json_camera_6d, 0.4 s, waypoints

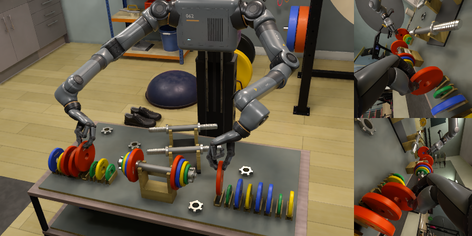R -369 104 1418, -13 99 -11, 95 10 -29, 8, tips 17 37 123, 25 62 124, 6 61 124, -14 42 56. L 152 166 1259, -8 99 8, 95 11 -29, 9, tips 18 -35 124, 25 -61 125, 6 -60 125, -14 -43 57. Base. Camera 1727, -6 -85 -53
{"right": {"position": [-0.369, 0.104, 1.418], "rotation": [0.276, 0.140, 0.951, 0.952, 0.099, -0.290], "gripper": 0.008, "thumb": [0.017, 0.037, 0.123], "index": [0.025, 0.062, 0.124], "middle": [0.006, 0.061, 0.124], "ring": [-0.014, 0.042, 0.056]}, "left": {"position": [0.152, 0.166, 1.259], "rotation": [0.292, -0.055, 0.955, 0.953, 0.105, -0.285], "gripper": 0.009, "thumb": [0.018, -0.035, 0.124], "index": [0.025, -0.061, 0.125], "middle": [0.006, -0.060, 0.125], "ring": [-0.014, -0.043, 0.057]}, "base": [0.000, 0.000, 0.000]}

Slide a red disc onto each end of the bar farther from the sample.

{"right": {"position": [-0.301, 0.044, 1.459], "rotation": [0.192, 0.139, 0.972, 0.979, 0.035, -0.199], "gripper": 0.000, "thumb": [0.021, 0.068, 0.108], "index": [0.024, 0.043, 0.117], "middle": [0.006, 0.044, 0.115], "ring": [-0.013, 0.042, 0.056]}, "left": {"position": [0.184, 0.105, 1.339], "rotation": [0.206, -0.205, 0.957, 0.978, 0.070, -0.195], "gripper": 0.000, "thumb": [0.019, -0.056, 0.115], "index": [0.024, -0.049, 0.120], "middle": [0.006, -0.048, 0.119], "ring": [-0.013, -0.043, 0.057]}, "base": [0.000, 0.000, 0.000]}
